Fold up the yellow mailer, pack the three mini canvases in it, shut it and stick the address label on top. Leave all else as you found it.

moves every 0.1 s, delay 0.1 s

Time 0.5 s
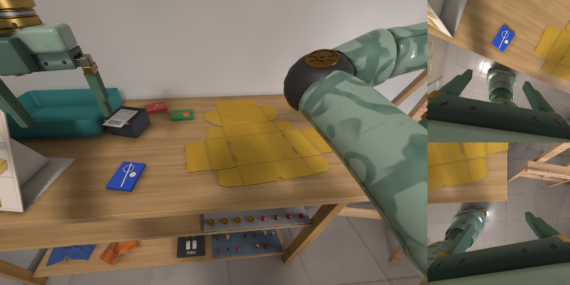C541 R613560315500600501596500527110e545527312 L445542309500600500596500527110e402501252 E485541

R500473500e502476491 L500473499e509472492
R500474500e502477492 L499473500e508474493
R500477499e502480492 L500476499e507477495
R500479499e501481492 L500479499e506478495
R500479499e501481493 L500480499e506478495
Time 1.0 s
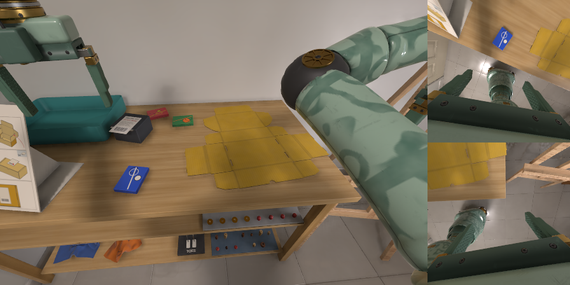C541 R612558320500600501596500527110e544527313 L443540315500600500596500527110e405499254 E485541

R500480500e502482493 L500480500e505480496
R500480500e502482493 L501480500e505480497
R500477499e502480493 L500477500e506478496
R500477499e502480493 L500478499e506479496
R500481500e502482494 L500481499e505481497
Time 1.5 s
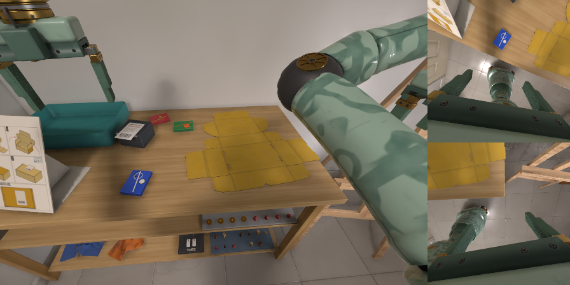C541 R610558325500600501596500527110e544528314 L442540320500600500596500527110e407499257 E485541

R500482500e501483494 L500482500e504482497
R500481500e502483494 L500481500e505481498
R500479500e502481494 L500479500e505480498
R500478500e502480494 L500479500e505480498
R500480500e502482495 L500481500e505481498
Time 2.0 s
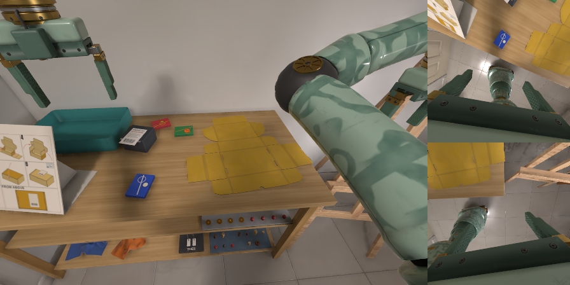C541 R609559330500600501596500527110e543530316 L440541325500600500596500527110e408500261 E485541

R500485500e501487496 L500485500e504484499
R500491500e501492497 L500491501e502489500
R499496501 L499496501500500500500e500495501
R499499500499500500500 L499500500
hold
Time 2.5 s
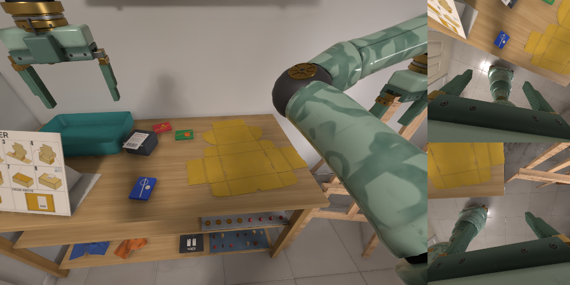C541 R608562333500600500596500527110e543533316 L440544327500600500596500527110e409502263 E485541

hold
hold
hold
L500503500499502500500
L500514501498506501500
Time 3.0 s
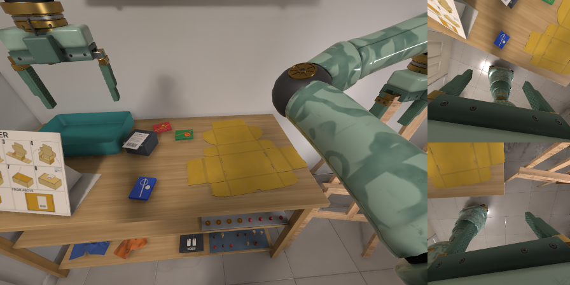C541 R608561332500600500596500527110e543532316 L440544327500600499597501526110e409502263 E485541

L500529502498512502500
L499543503497518503500
L500555502496523503500
L503565499495528502500
L505573495495533501500
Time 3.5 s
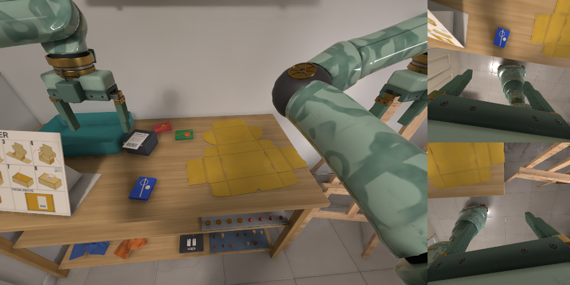C541 R608561332500600500596500527110e543532316 L440570328494600493599505489110e406517269 E485541

L508577491496536500500
L511579487496538499500
L515575483497538497500e494559502
L518570479499538496500e494559496
L519564476500537495500e495556491
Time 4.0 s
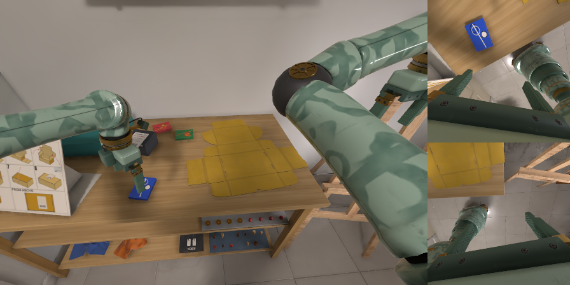C541 R608561332500600500596500527110e543532316 L447611321492599492568500427110e402547272 E485541

L520556475500533494500e497550488
L520549475501529494500e498545487
L518538478502525495500e499538486
L515527482502520496500e500529487
L511519487502514496500e500520490
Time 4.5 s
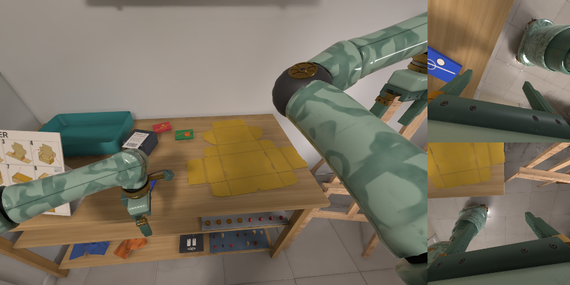C541 R608561332500600500596500527110e543532316 L457635309499600496522497403110e402570265 E485541

L506511492501508498500e499512494
L502504496
hold
hold
hold
hold
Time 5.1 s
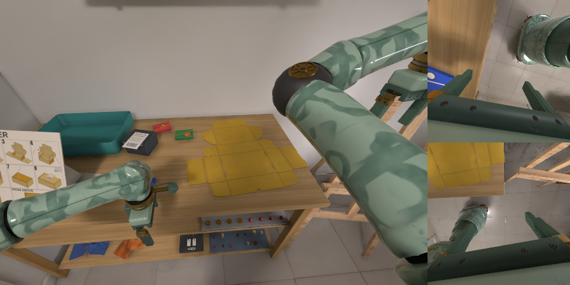C541 R608561332500600500596500527110e543532316 L459638307500600497515497401110e402573264 E485541

hold
R502500499
R504500497499500498500
R508501494498501496500
R511502492496502494500
R516502489495502492500
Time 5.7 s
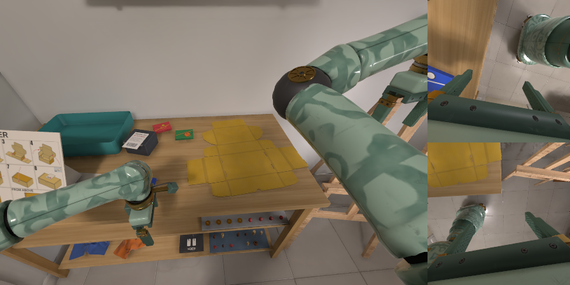C541 R611562330505600497597496526110e544535317 L459638307500600497515497401110e402573264 E485541

R520501486493502489500
R523500484492502487500e506521502
R526498482490502485500e506524501
R528495479489502482500e509528501
R530491478488502479500e509535499
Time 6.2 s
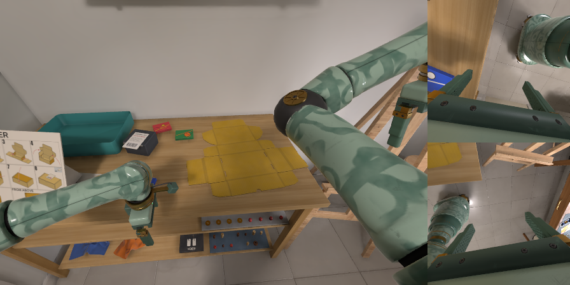C541 R624561322530593480594475525110e548548318 L459638307500600497515497401110e402573264 E485541

R529486479486502477500e511537497
R529479479485501474500e514539495
R527473481483500472500e515543492
R523467485482499470500e517545489
R517462492481497468500e518546485
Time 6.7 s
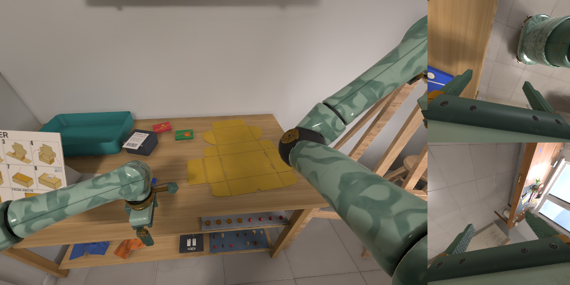C541 R639549312569559458573441536110e555569315 L459638307500600497515497401110e402573264 E485541

R509457500480495465500e520547480
R500454509478492463500e522548475
R489454518476490463500
R480447521468492460500
R470431520455501456500
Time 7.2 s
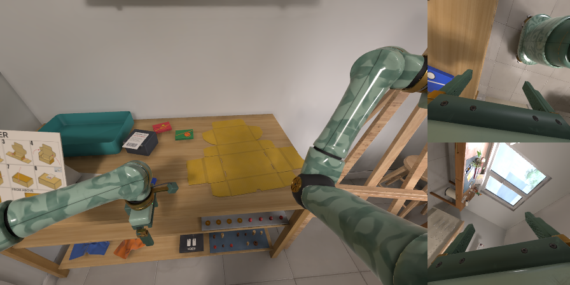C541 R636524318590482460519434572110e569593301 L459638307500600497515497401110e402573264 E485541

R454423524444514452500e566523462
R433435537441524449500e572511460
R412461555442530444500e574501457
R398497569445533439500e572490456
R395538576450534435500e568479457
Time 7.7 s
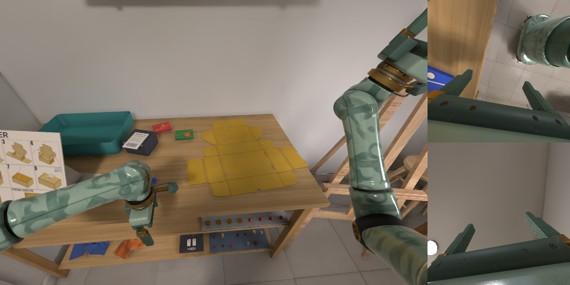C541 R598500341515401507533511594110e604597282 L459638307500600497515497401110e402573264 E485541

R401581574455534429500e564467460
R419615562462530427500e556459467
R439629548468523431500e541460481
R458620535474516441500e523469496
R472611525479512446500
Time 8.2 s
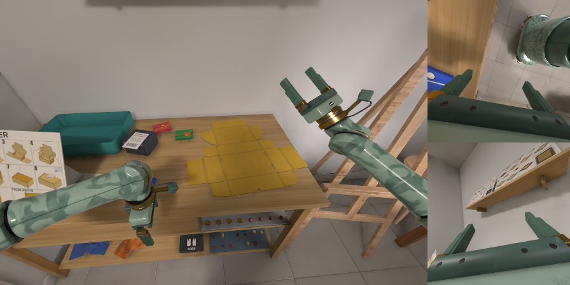C541 R557556371440465571579485559110e627582269 L459638307500600497515497401110e402573264 E485541

R486606514481509449500
R499598505481507453500e504486509
R503583497480504461500e500491510
R499567489478501470500e497495512
R496555484478499477500e495497514
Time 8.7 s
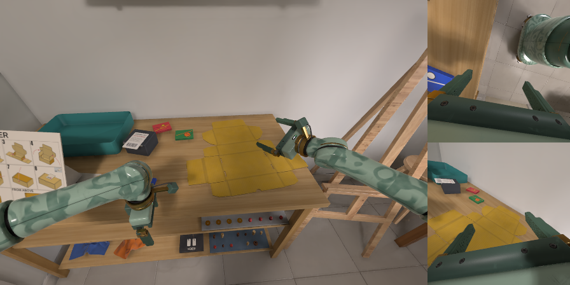C541 R554605372447538576558451565110e627577274 L459638307500600497515497401110e402573264 E485541

R495549478478496479500e494498514
R496543473478493479500e493499514
R497538468479491479500
R499532466481490481500
R501527466482488482500
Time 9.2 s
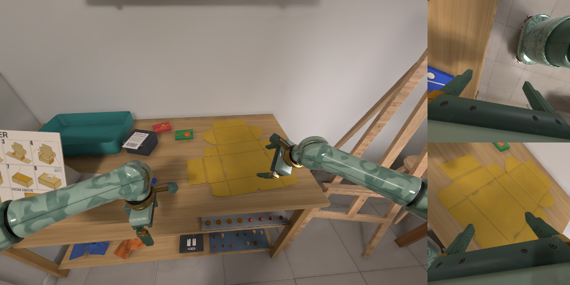C541 R552627357463580548530462587110e624576280 L459638307500600497515497401110e402573264 E485541

R503522467484487482500
R504517469485487483500
R506512470486486485500
R507508473487486487500
R508506476489487488500
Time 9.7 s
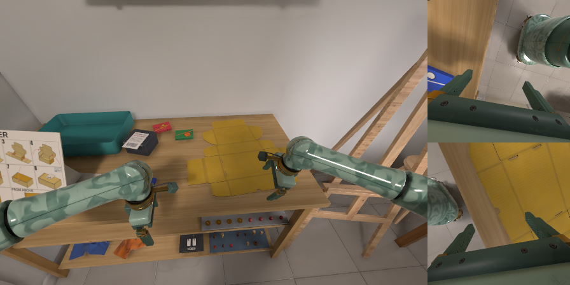C541 R555636340481597517497482598110e621575285 L459638307500600497515497401110e402573264 E485541

R508504480491488489500
R507502483492489490500
R506500486493490492500
R506500489494492494500
R505499492495494495500
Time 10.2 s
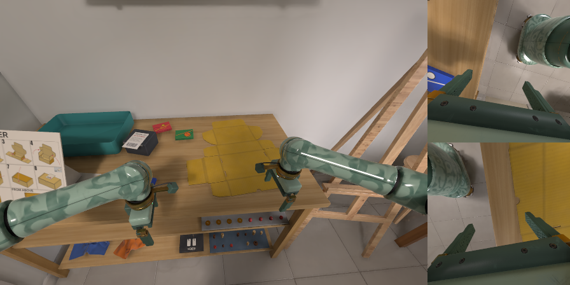C541 R559638332496600501476498597110e619574288 L459638307500600497515497401110e402573264 E485541

R504499494497495496500
R502499496498497498500
R501499498499499499500
hold
hold
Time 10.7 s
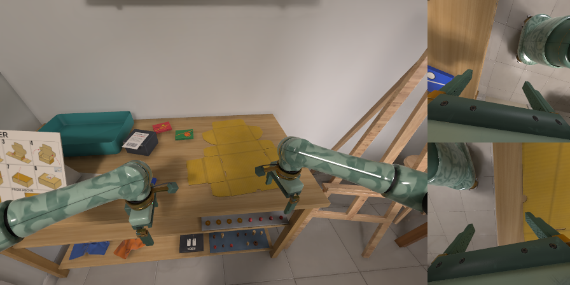C541 R560637330501600497471503596110e619574289 L459638307500600497515497401110e402573264 E485541

R500500500500500500472 L500500500500500499472
R500500500500500500460 L500499500500500499460
R500500499500500500460 L500499499500500500460
R500500499500500500460 L500499499500500500460
R500499499500500500471 L500500500500500500461
R500499500500500500470 L500500500500500500463
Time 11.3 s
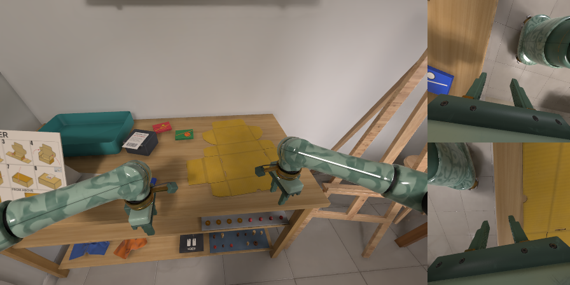C541 R560638330501600497471503596027e619574289 L459637307501600497515497401027e401573264 E485541

hold
hold
hold
R500500499
hold
hold
R500499499
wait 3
B501498500
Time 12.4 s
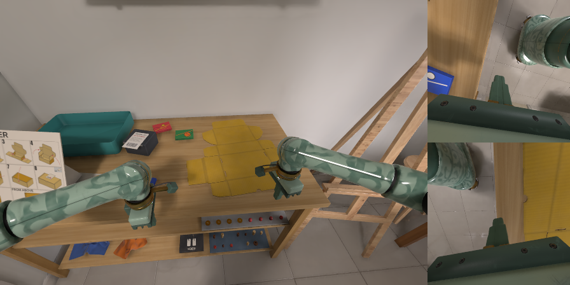C541 R560637330501600497471503596000e619574289 L459638307501600497515497401000e402573264 E485541

B504493500
R501500500 B509486499
B514478498
L501500501500500500500 B518472498
B521466498
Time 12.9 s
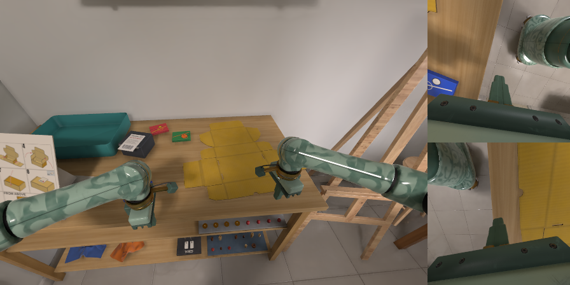C541 R561637330501600497471503596000e620574291 L459638307501600497515497401000e403573265 E485541

B524462498
B526460497
L501500501 B526459497
B526459497
B524461498
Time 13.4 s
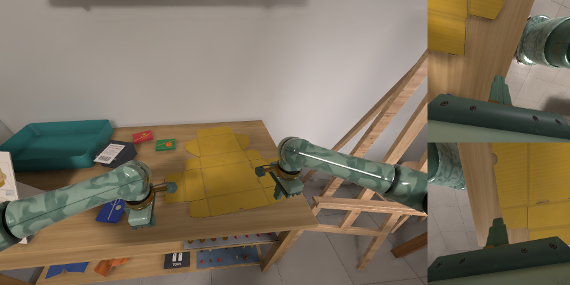C541 R561638330501600497471503596000e621574291 L459638307501600497515497401000e403573265 E485541

B522465498
B519471498
B515476498
B510484499
B505492499
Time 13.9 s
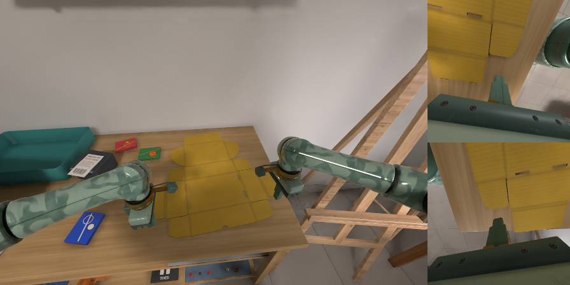C541 R560638330500600497471503596000e619574289 L459638307501600497515497401000e402573264 E485541

hold
hold
hold
hold
E500503
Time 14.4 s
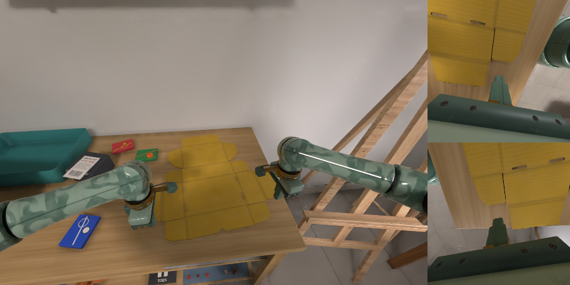C541 R561637330501600497471503596000e619574289 L459638307501600497515497401000e401573264 E485541

E503518
E507538
E509550
E507542
hold
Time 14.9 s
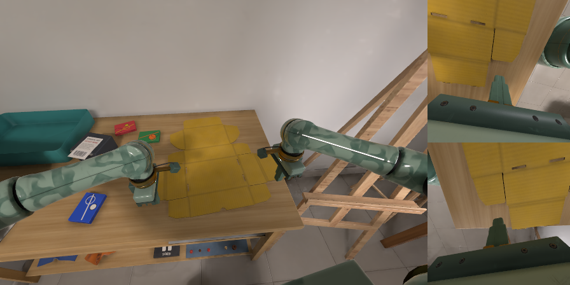C550 R563634330501600497473503596000e620570288 L461634310501600497513497401000e402569268 E486549

hold
hold
hold
hold
hold
R498516498500500500518 L502516499500500500519
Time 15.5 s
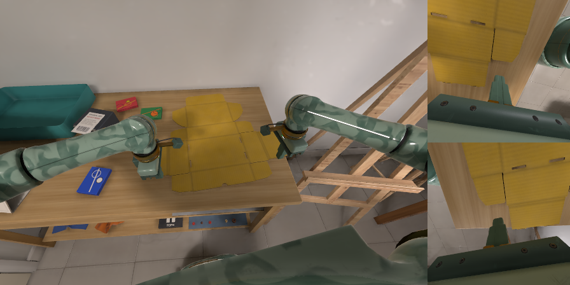C553 R564633330501600497474503597000e621569288 L462633311501600497512497401000e403568270 E487553

R497532497500500500524 L504530499500500501524
R497532497 L504529499
R498524498 L503522499
R498517498 L502516499
R499512499 L501511499
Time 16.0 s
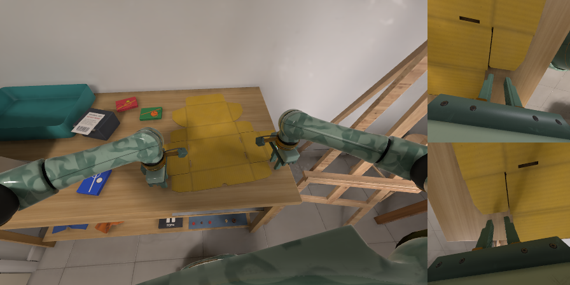C553 R563647329501600497474503597024e618576286 L463646311500600497512497401024e407575269 E487553

R499506499 L501506499
R500503499
hold
hold
R497503499 L503502500
R494502499 L506501501
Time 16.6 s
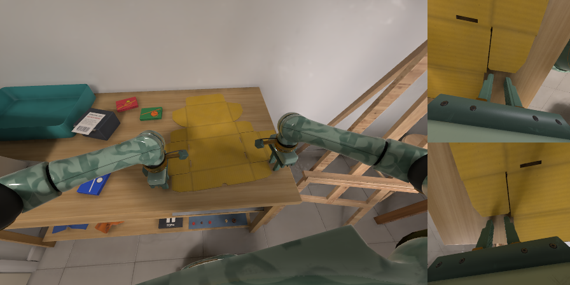C553 R563648329500600498474502597024e617576286 L463647311500600498512498401024e408576269 E487553

R490501498 L510501501
R490501498500499501500 L509500502501500500500
R494499499507499502500 L507499501507500501500
R496497499513501503500 L505497500513500501500
R496497497510505503500 L505497499511495500500
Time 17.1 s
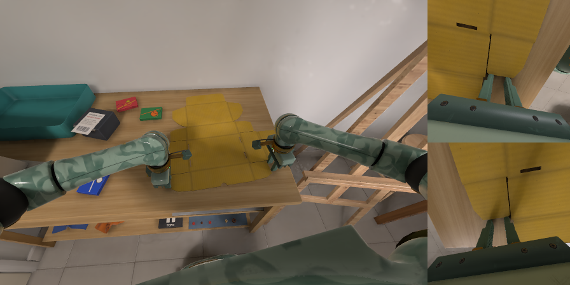C553 R560647329500600505474495597024e619576284 L466646311497600505513505401024e408576268 E487553

R495498497504509503500 L505497499505490498500
R495496498500507503500 L504495499501493498500
R495493497 L505493497
R497493489500499502500 L507494486500498498500
R499497479500498502500 L509497474500497498500
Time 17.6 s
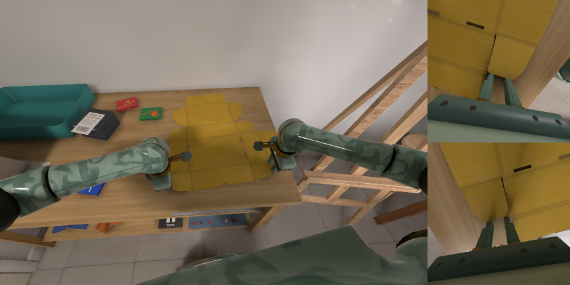C553 R560645328499599512484488598024e621575282 L466644310496599511522512403024e406576267 E487553

R500499474500498502500 L510499467500497499500
R500500474499497501500 L511499466500497499500
R500500475499497501500 L511499467500497499500
R499499476499498502500 L510498469500497498500
R495493482499499502500 L510493480
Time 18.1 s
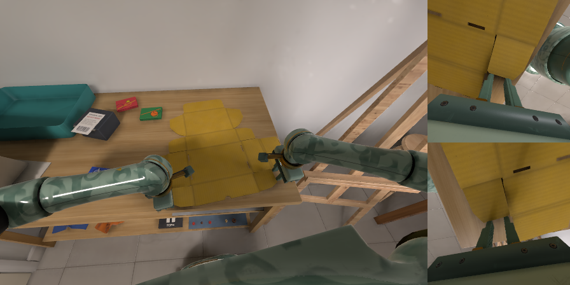C553 R563645316499599512479488597024e627571277 L470644293495599512527512405024e404578263 E487553

R492486491 L510486493
R487483495 L513482501
R484482495 L516481503
R478482494 L522481504
R473484493 L527482506
